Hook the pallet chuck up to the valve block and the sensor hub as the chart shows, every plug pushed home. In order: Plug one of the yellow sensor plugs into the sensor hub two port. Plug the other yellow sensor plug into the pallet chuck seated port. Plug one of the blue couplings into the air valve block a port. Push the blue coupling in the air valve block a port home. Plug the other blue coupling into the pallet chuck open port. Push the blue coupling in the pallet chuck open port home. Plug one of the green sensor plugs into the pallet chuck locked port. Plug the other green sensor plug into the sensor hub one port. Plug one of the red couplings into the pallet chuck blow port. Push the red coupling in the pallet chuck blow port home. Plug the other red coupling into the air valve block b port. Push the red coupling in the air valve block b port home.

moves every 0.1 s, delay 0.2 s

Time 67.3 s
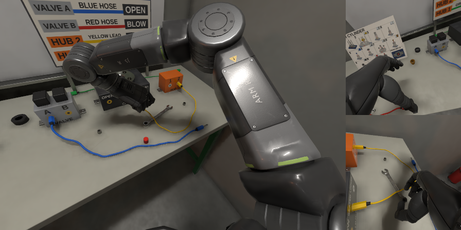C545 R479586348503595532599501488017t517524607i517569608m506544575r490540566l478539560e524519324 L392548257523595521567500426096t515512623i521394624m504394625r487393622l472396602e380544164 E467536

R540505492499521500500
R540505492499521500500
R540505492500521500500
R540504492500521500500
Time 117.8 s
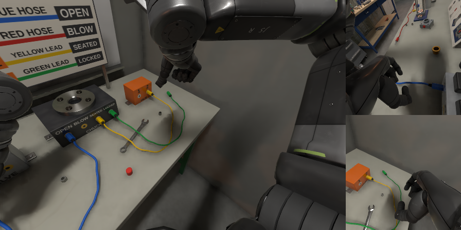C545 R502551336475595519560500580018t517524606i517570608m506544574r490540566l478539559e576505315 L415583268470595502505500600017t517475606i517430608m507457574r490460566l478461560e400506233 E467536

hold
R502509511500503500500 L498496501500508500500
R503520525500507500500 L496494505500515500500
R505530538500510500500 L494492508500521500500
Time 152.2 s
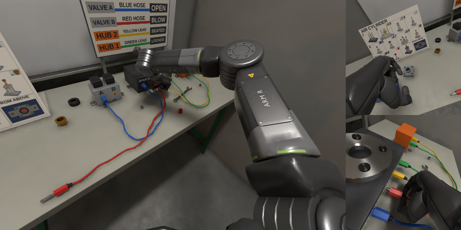C545 R489600399478595521578504562000t517536606i519555608m506543573r490540565l478539559e546534335 L393548256523595521567500426017t517475606i517430608m507457574r490460566l478461560e382540161 E467536

Ri503485491m500500497r500500497l501501497
R492497506m500500497
Rm500500497r500500497l500500498
Rm500500497l500500498
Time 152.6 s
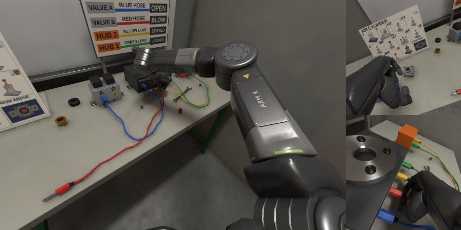C545 R488600401478595521578504562000t517537605i519554607m507543569r490540561l479540555e543535335 L393548256523595521567500426017t517475606i517430608m507457574r490460566l478461560e381540161 E467536

R492497506t502512493i503486492m500500499
R494498505t501505497i501496496m500500502r500500502l500500502
R495498504t500495500i499507499m500500507r500501505l500499505
R496498504501499500500t501492502i499511500l500499505
R498497503t501490503i499511501m500500505r500500504l500500504
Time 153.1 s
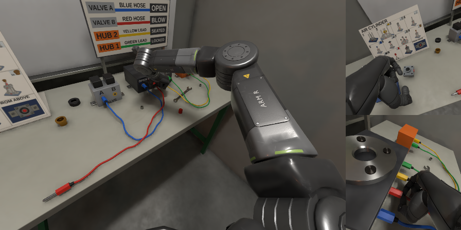C545 R488600401478595522578504562000t517537605i519555607m507543567r490540559l479540554e543535335 L393548256523595521567500426017t517475606i517430608m507457574r490460566l478461560e382540161 E467536

R501497503t500494501i498510502l500500502
R503494502i499508502
R505487497i500500501r500500501
R507476493i500497500m500501500
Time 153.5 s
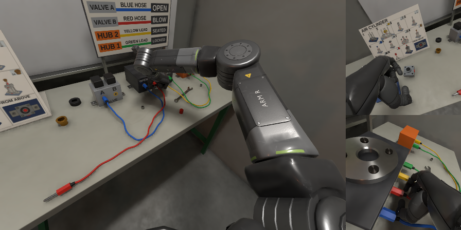C545 R488599401478595523578503563012t517528607i517567607m507543574r490540565l479539559e545534334 L393548256523595521567500426017t517475606i517430608m507457574r490460566l478461560e382540160 E467536

R510467488501500499500t500501500
R513465484501500498500e515478494
R514465481501500498500
R513472484501500498500
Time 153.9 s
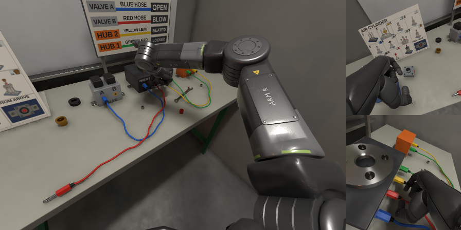C545 R490592398478595523578503563013t517527606i517566608m507544574r490540566l478539559e549530333 L393548256523595521567500426017t517475606i517430608m507457574r490460566l478461560e382540160 E467536

hold
R503495498
hold
hold
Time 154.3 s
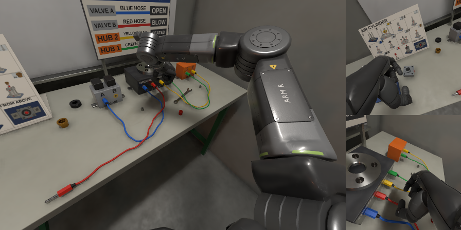C544 R494583394481595524578500563012t517528606i517566608m507544574r490540566l478539559e553525332 L393550257523595521567500426017t517475606i517430608m507457574r490460566l478461560e382541160 E467536

R494500483500493500500t500496500i500503500
R486502467500486500500
R481504455500481500500
R480504453500480501500
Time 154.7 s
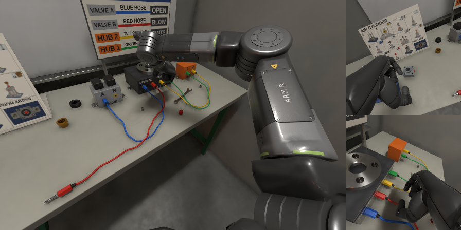C545 R493584392480595523576500565013t517528606i517567608m507544574r490540566l478539559e554525331 L393550257523595521567500426017t517475606i517430608m507457574r490460566l478461560e382541160 E467536

R479505452500479501500
R479504453500479500500e505495497
R479504453500479500500e502494497
R479504453499480500500e499496498
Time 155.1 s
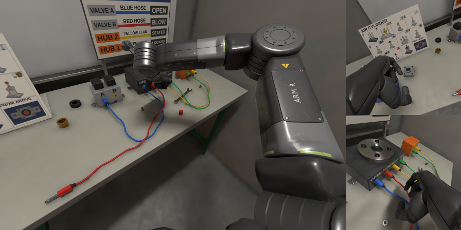C544 R485585375475595518557500582017t517525606i517569608m507544574r490540566l478539559e559524330 L393550257523595521567500426017t517475606i517430608m507457574r490460566l478461560e382541160 E467536

R480503454499480500500e499497499
R480505453499480500500e495496499
R480504454500479500500
R479504453500479500500
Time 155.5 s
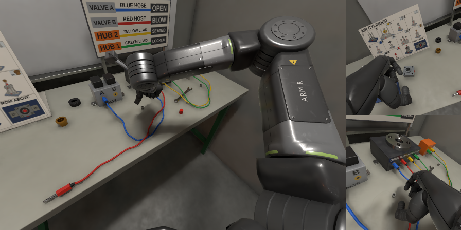C545 R477586356471595510533500594017t517525606i517569608m507544574r490540566l478539559e559521329 L393548256523595521567500426017t517475606i517430608m507457574r490460566l478461560e382540160 E467536

R479504453500479500500
R479505453499480500500
R479504454499480501500
R480504454499480501500e482498499
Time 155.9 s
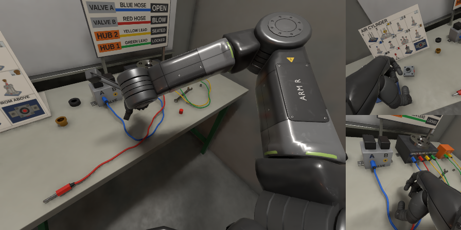C545 R469588338470595503506499600017t517525606i517569608m507544574r490540566l478539559e555519329 L393548256523595521567500426017t517475606i517430608m507457574r490460566l478461560e382540160 E467536

R479504453500479501500e480497499
R479504453500479500500e477496498
R479504453500479500500
R480504454499480500500
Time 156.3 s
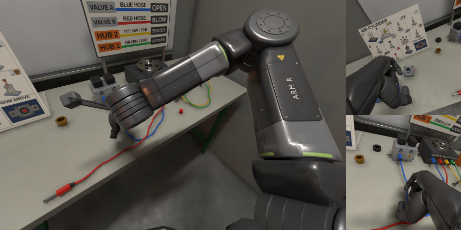C545 R460590320470595494479500598017t517525606i517569608m507544574r490540566l478539559e548519328 L393548256523595521567500426017t517475606i517430608m507457574r490460566l478461560e382540160 E467536

R480504454499480500500
R479504454499480500500
R480504455500480501500
R482503459500482501500e473502494
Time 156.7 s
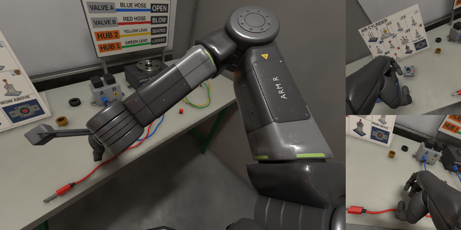C545 R452592301473595486453500588017t517525606i517569608m507544574r490540566l478539559e538519328 L393548256523595521567500426017t517475606i517430608m507457574r490460566l478461560e382540160 E467536

R489501474500488501500e483500495
R496500489e492497496
Re498501499
hold
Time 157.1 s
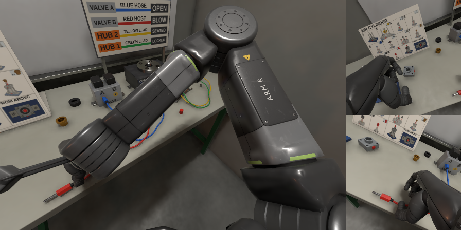C545 R445594286477595480434500575017t517525606i517569608m507544574r490540566l478539559e528519326 L393548256523595521567500426017t517475606i517430608m507457574r490460566l478461560e383540160 E467536

hold
hold
R493508493
R487518487
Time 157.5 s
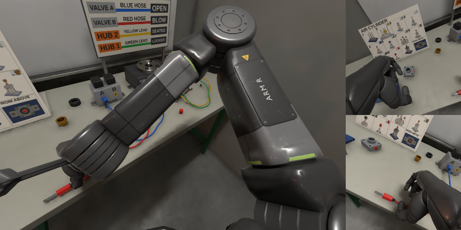C545 R445594286477595480434500575017t517525606i517569608m507544574r490540566l478539559e528519326 L393548256523595521567500426017t517475606i517430608m507457574r490460566l478461560e382540160 E467536

R484525484
R486523488
R492520492
R497516496
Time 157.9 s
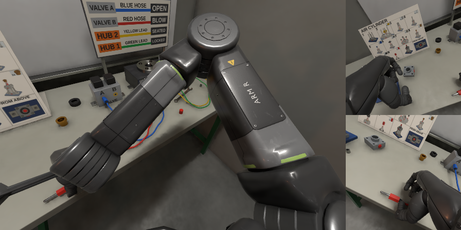C545 R440600282477595480434500575017t517525606i517569608m507544574r490540566l478539559e520524325 L393548256523595521567500426017t517475606i517430608m507457574r490460566l478461560e383540160 E467536

R500515498
R501513499
R501509499
hold
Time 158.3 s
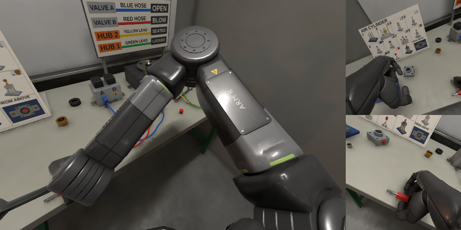C545 R438607280477595480434500575017t517525606i517569608m507544574r490540566l478539559e515529324 L393548256523595521567500426017t517475606i517430608m507457574r490460566l478461560e383540160 E467536

Rm499500502
Rm499500503
hold
R502502499t500502500i500498500
Rt500505500i500495500
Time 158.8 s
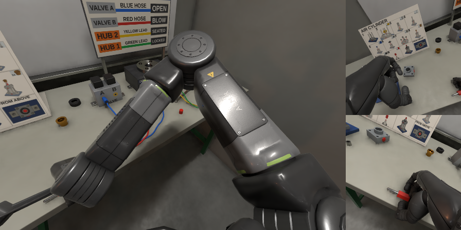C545 R438609280477595480434499575017t517525606i517569608m506544572r490540566l478539559e514531324 L393548256523595521567500426017t517475606i517430608m507457574r490460566l478461560e382540160 E467536

hold
Ri500495500
Ri501495500
Rt500502501i501495500
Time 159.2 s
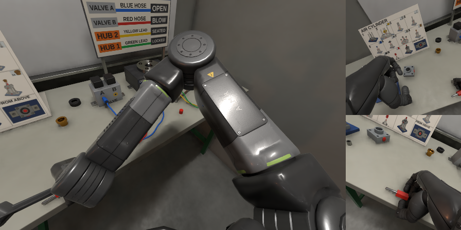C545 R438609280477595480434500575012t518528606i517565608m506544574r490540566l478539559e514531325 L393548256523595521567500426017t517475606i517430608m507457574r490460566l478461560e382540160 E467536

Rt500503501i501495500
Rt500503500i500498500
Rt500504499i500496498m500500499r500500499
Rt500509496i501491495m500500497r500500497l501500498
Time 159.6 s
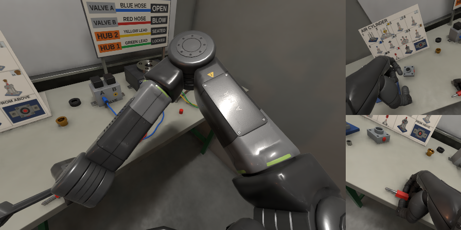C545 R438609280477595480434500575007t518530606i519560608m506544574r490540566l478539559e514531325 L393548256523595521567500426017t517475606i517430608m507457574r490460566l478461560e382540160 E467536

Rt501514493i503486492
Rm500500497r500500497l501500497
Rt501515493i502486493m500500497r500500497
Rm501500497l501500497
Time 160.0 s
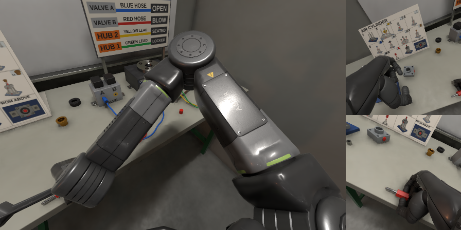C545 R438609280477595480434500575004t518532605i520558606m506544572r491540564l479539558e514531325 L393548256523595521567500426017t517475606i517430608m507457574r490460566l478461560e382540160 E467536

Rm501500497r499500497
Rm500500497l500500498
R501496501m500500497r500501497l500500498
R501485501e503487497
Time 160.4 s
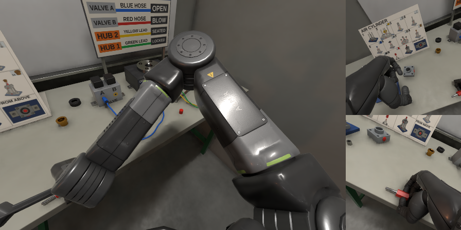C545 R438609280477595480434500575003t518533606i518558607m507544568r490540560l480539555e514531325 L393548256523595521567500426017t517475606i517430608m507457574r490460566l478461560e382540160 E467536

R500475504500501500500t502513493i503487494m500500497r500501498l500501498e508479497
R500470510500504500500t501508495i502491496
R499475521499509500500t501505497i501493498m500501498r499501499
R497483533499515500500l500501499
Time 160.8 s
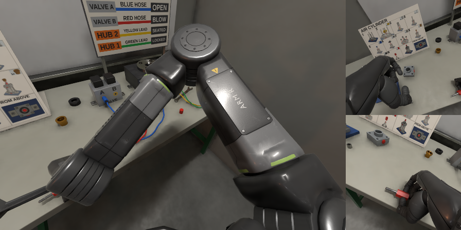C545 R438604280477595480434500575003t518533606i518558607m507544565r490541557l479539552e516527323 L393548256523595521567500426017t517475606i517430608m507457574r490460566l478461560e383540160 E467536

R496491543498518499500i501493497r500501499
R495494547498520499500t500506496r500502499l500501499
R496495547498521499500
R496495546499521500500e502498500
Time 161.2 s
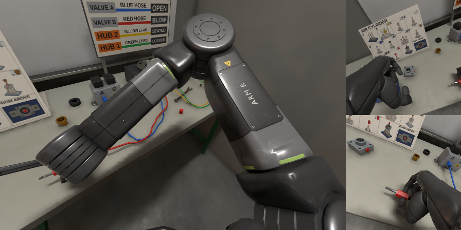C545 R436598291474595482447501585004t518533607i518559608m507545563r490542556l478541551e520523325 L393548256523595521567500426017t517475606i517430608m507457574r490460566l478461560e382540160 E467536

R496495547499521500500
R496495546499520500500
R498495546498521499500
R501495545499521499500
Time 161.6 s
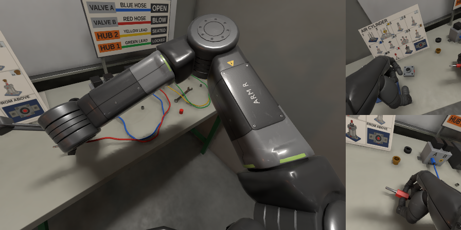C545 R434596310471595488472504596004t518533606i518559608m507545563r490543556l478541551e522523325 L393548256523595521567500426017t517475606i517430608m507457574r490460566l478461560e383540160 E467536

R505495543498520500500
R508496538497519501500
R511496533495519502500
R514496529493519502500
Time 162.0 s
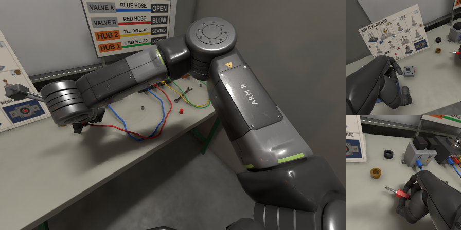C545 R434595327469595493499507600004t518533606i518559608m507545563r490543556l478541551e522525326 L393548256523595521567500426017t517475606i517430608m507457574r490460566l478461560e383540160 E467536

R516497528493519503500
R519497528492519503500
R520497526492519503500
R522497526492519503500
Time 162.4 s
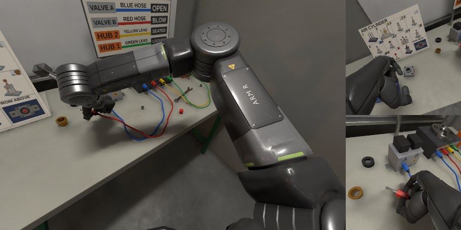C545 R438594340465593494524516596004t518533606i518559608m507545563r490543556l478541551e526526328 L393548256523595521567500426017t517475606i517430608m507457574r490460566l478461560e383540160 E467536

R522498525493518503500
R522499525493518503500e514502504
R521501524493518503500
R520506522493519503500
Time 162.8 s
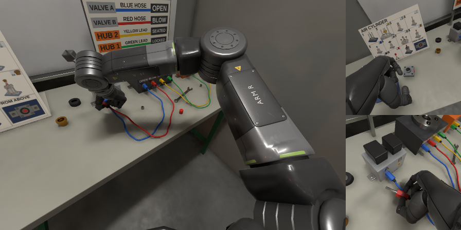C545 R446593350459591494546527585004t518533606i518559608m507545563r490543556l478541551e531528330 L393548256523595521567500426017t517475606i517430608m507457574r490460566l478461560e383540160 E467536

R518513519494519504500
R515518516495519504500
R511517512497515504500
R506509506498509502500
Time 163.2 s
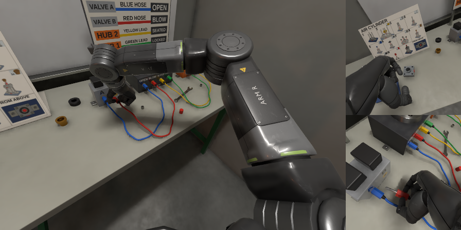C545 R453595358454589496564536568004t518533606i518559608m507545563r490543556l478541551e535530331 L393548256523595521567500426017t517475606i517430608m507457574r490460566l478461560e383540160 E467536

hold
hold
R501499500
hold
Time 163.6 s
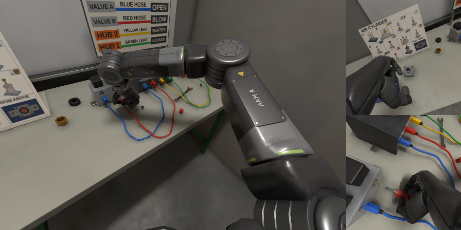C545 R455600361451587500572540557004t518533606i518559608m507545563r490543556l478541551e536533332 L393548256523595521567500426017t517475606i517430608m507457574r490460566l478461560e383540160 E467536

Rt500507496
R497499505498500499500t500508495i502491496
R492499511496500498500
R490499513497500498500
R492499510
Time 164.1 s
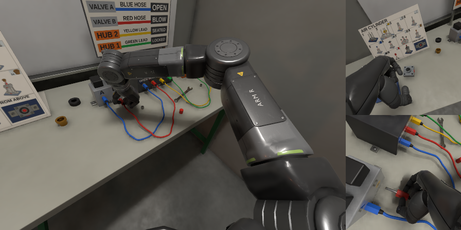C545 R455600362451587499572540557004t518533606i519559608m507545563r490543556l478541551e535534332 L393548256523595521567500426017t517475606i517430608m507457574r490460566l478461560e382540160 E467536

R494499508
R495498508t501509495i501490495
R493498509t502510494i501488494
R494499508t502512493i502487493
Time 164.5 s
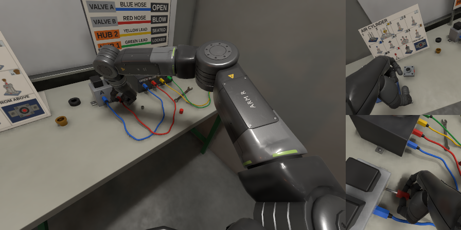C545 R451600366453588497573541555003t517533606i519559608m507545563r490543556l478541551e530535332 L393548256523595521567500426017t517475606i517430608m507457574r490460566l478461560e382540160 E467536

R496498506t502514492i503485492
Rt503516491i503483490
Rt502517490i501482489
R500498501
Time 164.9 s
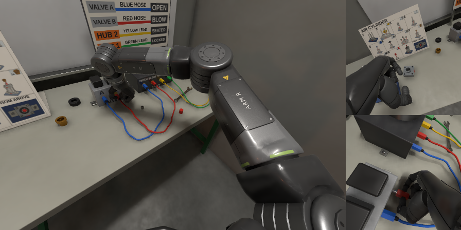C545 R449600369453588497573541555003t518534606i521559608m507545563r490543556l478541551e527537331 L393548256523595521567500426017t517475606i517430608m507457574r490460566l478461560e382540160 E467536

hold
R500498501500500500500t502510495i502490495
R501498500t500501500i500498500
R501499500t500499500i499500500
Rt500498500i499500499
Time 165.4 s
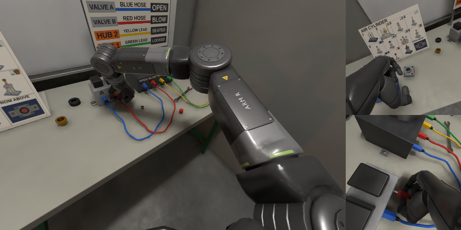C545 R449600369453588497573541555003t517534606i519559607m507545563r490543556l478541551e527537331 L393548256523595521567500426017t517475606i517430608m507457574r490460566l478461560e382540160 E467536

R503500498t500497500i500501499
R505499495501500501500t500497500i500502500
R508499491502500501500t500494500i499506500m500499504r500499502l500500502
R512498486503499502500t500496500m500498507r500498506l500499503
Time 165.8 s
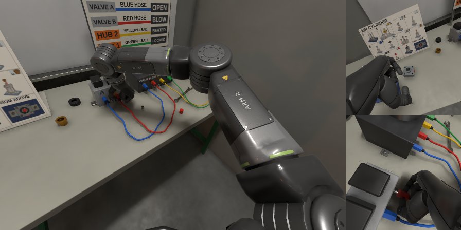C545 R449600369453588497573541555006t517531606i518561608m507545563r490543556l478541551e527536331 L393548256523595521567500426017t517475606i517430608m507457574r490460566l478461560e383540160 E467536

R513499485503499502500t501499500m500498507r500499504l501498506
R509499490501499502500m500500506r500497504l501499503
Rm500501504r500498504
Rm500501503l500500502
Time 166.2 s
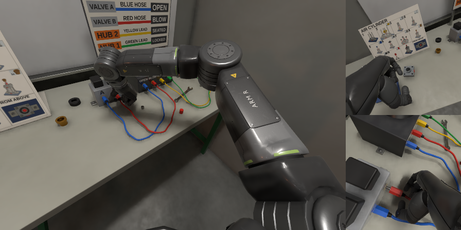C545 R452600365451587500571540557013t517527606i517567608m507543569r490542560l478540554e533535332 L393548256523595521567500426017t517475606i517430608m507457574r490460566l478461560e383540160 E467536

R501499500500500500500r500500502
Rt500502500i500498500r500501502l500499504
R501498500t500505500i501495500
R501498501
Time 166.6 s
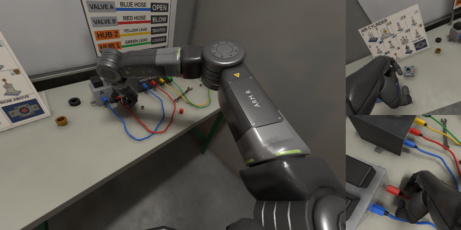C545 R453600364451587499571541558013t517527606i517567608m507544574r490540564l478540557e534535332 L393548256523595521567500426017t517475606i517430608m507457574r490460566l478461560e383540160 E467536

R500499501i501495500r500500501
R500499501i500495500
R500499501t500501500i500495500
R500499501t500502500i500495500
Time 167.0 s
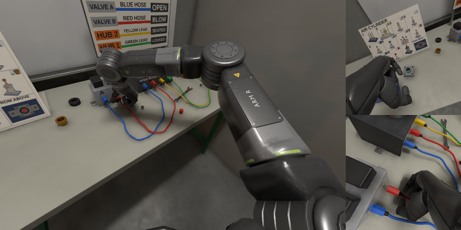C545 R453600364451587500571541558005t517532606i518562608m507544574r490540566l478539560e534535332 L393548256523595521567500426017t517475606i517430608m507457574r490460566l478461560e383540160 E467536

R500499501t500503500i501495500
R499499501t500504500i501495500
R498499503i500501500
R496499506t501504499i500501499
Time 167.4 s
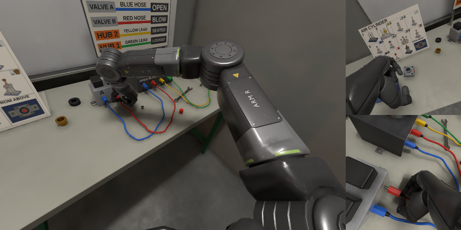C545 R452600365451587499571541558000t517534607i519556608m507544574r490540566l478539560e534535332 L393548256523595521567500426017t517475606i517430608m507457574r490460566l478461560e383540160 E467536

R494498509t501504499
R493498510t501504497i501493497r500500499l501500499
R491497514t502509494i503487494m500500497r500500497l501500497
R490497516t503514491i504482490
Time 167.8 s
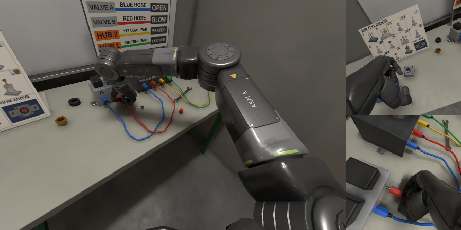C545 R451600366451587499571541557000t517537606i518557608m507544574r490540566l478539560e531535332 L393548256523595521567500426017t517475606i517430608m507457574r490460566l478461560e382540160 E467536

R492498513m500500497r500500497l501500497
Rt502515491m500500497r500500497l501501497
Rm500500497r500500497
Rm500500497r500500497l500500498
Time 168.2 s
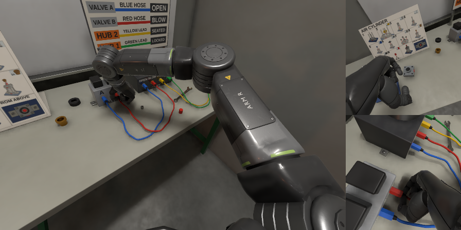C545 R449600369451587499571541557000t517537606i519555607m507544571r490540563l479539557e528537332 L393548256523595521567500426017t517475606i517430608m507457574r490460566l478461560e382540161 E467536

Rm500500497r500500497l500500498
Rt502513493i503486492r500500498
R496497507t501504497i501496496m500500502r500500502l500500501
R497497506t500493501i499509500r500500506l500499504
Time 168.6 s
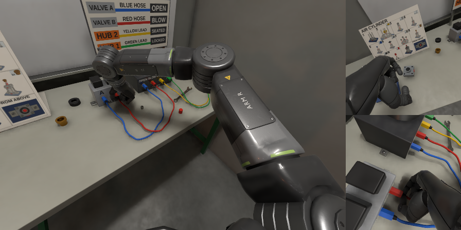C545 R449600369451587499571541557000t517537606i519555607m507544567r490540559l479539554e528537332 L393548256523595521567500426017t517475606i517430608m507457574r490460566l478461560e382540161 E467536

R498498505t500487501i498514500m499500507r499501505
R500498505t500486501i498514501r499501503
R502499504t500492501i498512502m500500504r500500502l500500502
R503499498t500498500i499504500m500500502r500500502
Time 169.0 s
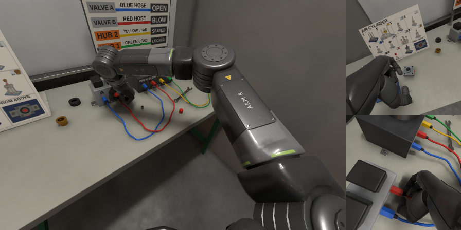C545 R449600368451587499571541557006t517531606i518561606m507544570r490540563l479539557e529536332 L393548256523595521567500426017t517475606i517430608m507457574r490460566l478461560e382540161 E467536

R505492496i500499500
R505485495501500500500l500500501
R506479494501500499500e502485497
R506477493503500495500
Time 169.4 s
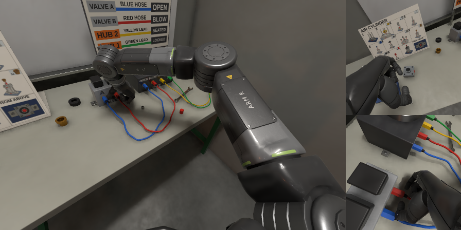C545 R449599368451587499571541558018t517524606i517571607m506543574r490540566l478539559e530536331 L393548256523595521567500426017t517475606i517430608m507457574r490460566l478461560e383540160 E467536

R507477491507500490500
R507479489511500487500
R508479489513500485500
R509479489513500485500
